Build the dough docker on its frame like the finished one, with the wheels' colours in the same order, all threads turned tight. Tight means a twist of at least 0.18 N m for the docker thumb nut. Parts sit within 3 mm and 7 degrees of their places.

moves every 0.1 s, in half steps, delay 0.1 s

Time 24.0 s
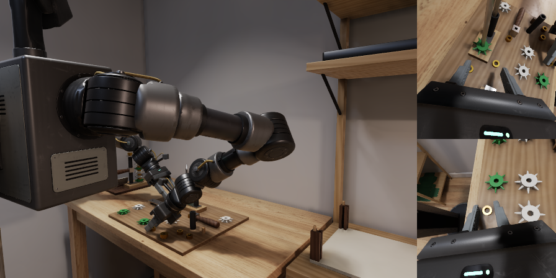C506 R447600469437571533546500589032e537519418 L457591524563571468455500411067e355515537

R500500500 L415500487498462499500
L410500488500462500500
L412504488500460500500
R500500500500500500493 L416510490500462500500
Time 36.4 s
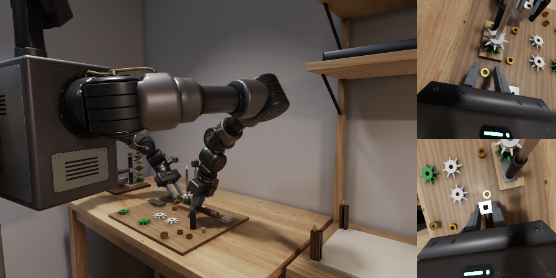C506 R484590490469591529568499574023e535494426 L465596532552571452433500426032e379516531

R497390523e489420496
R498390527
R498390532
R498394538
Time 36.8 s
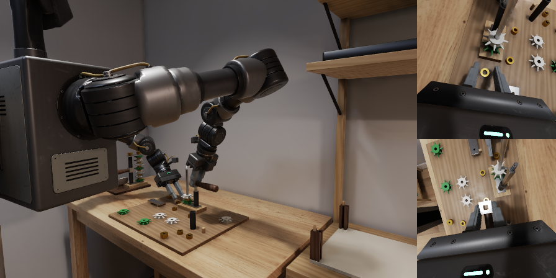C506 R484568494469591529568499573023e534479425 L465596532552571452433500426032e379516531

R498400547500502500500
R499426562
R502456574
R501494563
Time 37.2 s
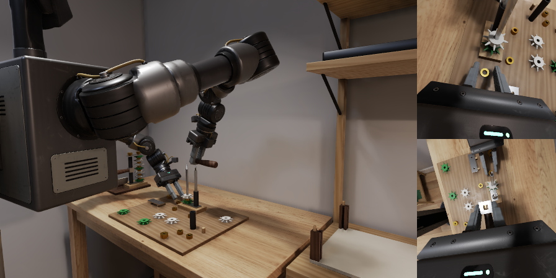C506 R484550505469591529569500573023e528468427 L465596532552571453433500426032e379516531

R501520539
R500524515
R502514505 L501498498
R500502500500500500500
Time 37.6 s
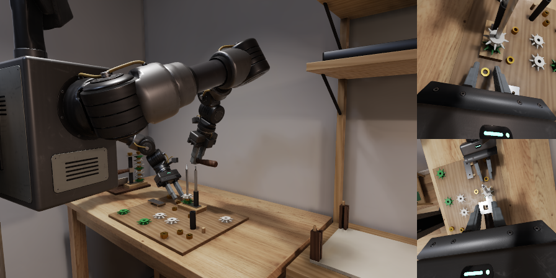C506 R484553512469591529569500573023e524470434 L465596532552571452433500426032e379516531

hold
hold
hold
hold
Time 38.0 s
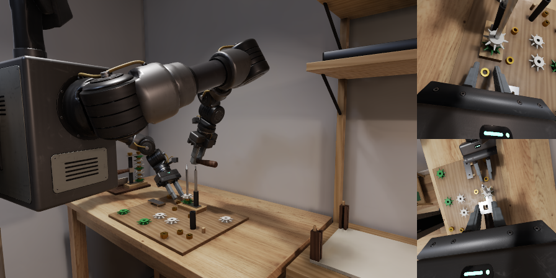C506 R484553512469591529569500573023e524471434 L465596532552571452433500426032e379516531

R501500498
hold
hold
hold
R501502498
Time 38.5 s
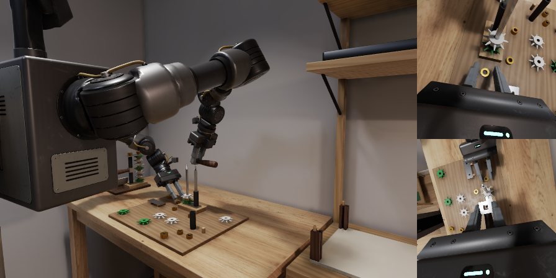C506 R484553512469591529569500573023e524471434 L465596532552571452433500426032e379516531

R500506496
R500518496501500498500
R501526498
R500528500
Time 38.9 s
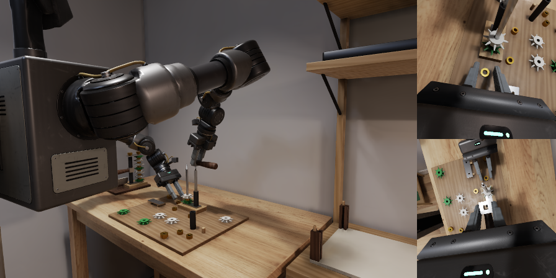C506 R484555512470591529569499573023e524472434 L465596532552571452433500426032e379516531

R499520502
R500510500
hold
hold
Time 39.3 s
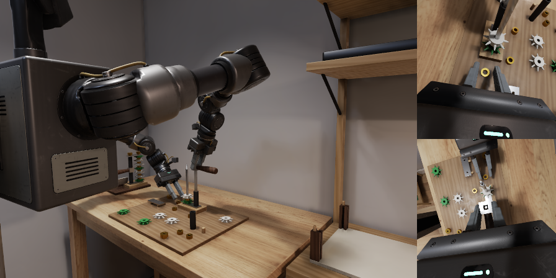C506 R484559512470591529569499573023e524474435 L465596532552571452433500426032e379516531

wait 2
R500500500
hold
R500502500
R500506500e497498503
R500510500
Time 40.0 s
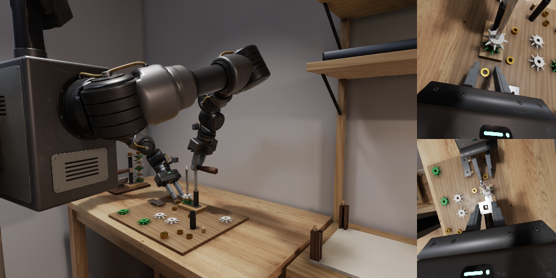C506 R484559512470591529569499573023e525474435 L465596532552571452433500426032e379516531

R498510499
R499510497
R501504498
hold
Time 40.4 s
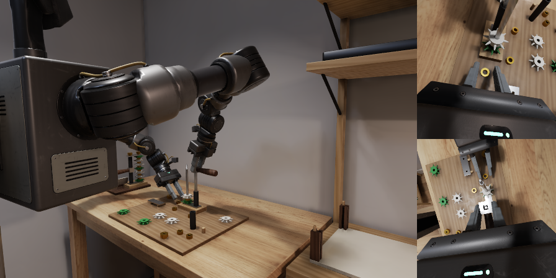C506 R484561512470591529569499573023e524475435 L465596532552571452433500426032e379516531

R500498500
hold
R500502500
R500520500
R501542498
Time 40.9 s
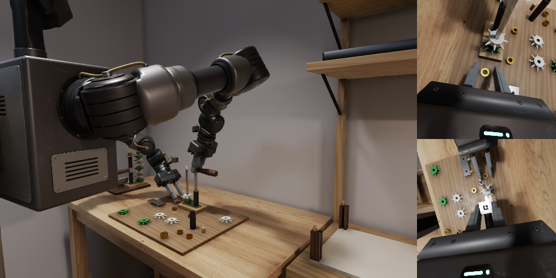C506 R484562512470591529569499573023e524475436 L465596532552571452433500426032e379516531

R501570498
R501586498
R500578500
R500556500500502500510
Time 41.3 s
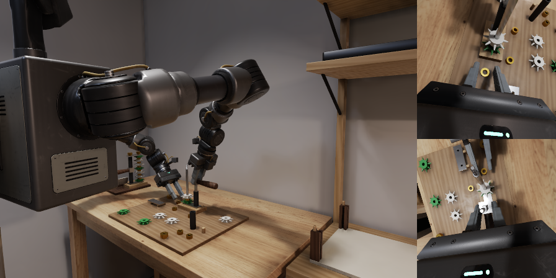C506 R484576512470591529569499573023e525483438 L465596532552571452433500426032e379516531

R500528500500502500508
hold
R499500497
R499500497
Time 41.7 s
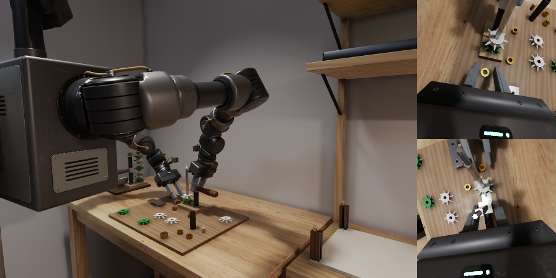C506 R484581512470591530569499572031e525489439 L465596532552571453433500426032e379516531

hold
hold
R509476493 L500510500
R520454482499498502500 L498518499
R536442463503496503500 L499522497
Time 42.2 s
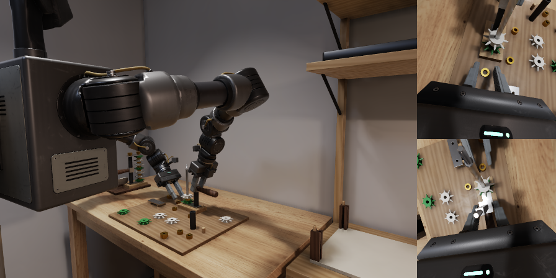C506 R485580511470591529569500572031e525488438 L465597532552571452433500426032e379516531

R542450444506492507500 L501516498
R521476420512486513500e561488412 L503512499
R494504403513480520500e563518407 L501508498500500500480
R473526394514478523500e559540407 L500504500
